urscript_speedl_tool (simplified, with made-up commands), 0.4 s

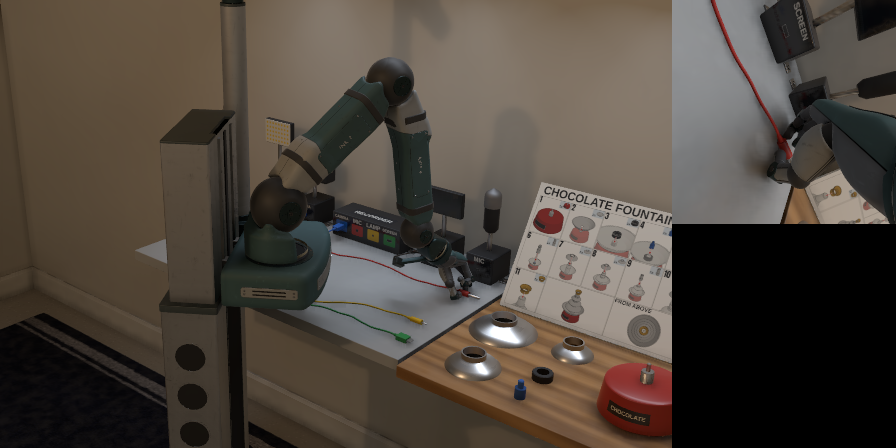R 315 948 1935, 37 91 -20, 53 -3 84, 11, tips 17 29 106, 18 66 107, 6 43 74. Base. Camera 946, 0 37 93, 100 -1 0

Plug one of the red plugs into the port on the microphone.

speedl(in_tool([0.000, -0.001, 0.001, 0.00, 0.00, 0.00]), a=5)
rq_move(243)
set_thumb([-0.001, 0.011, 0.001])
set_index([0.000, -0.010, 0.002])
set_middle([0.000, 0.000, 0.000])
set_base([0.000, 0.000, 0.000])
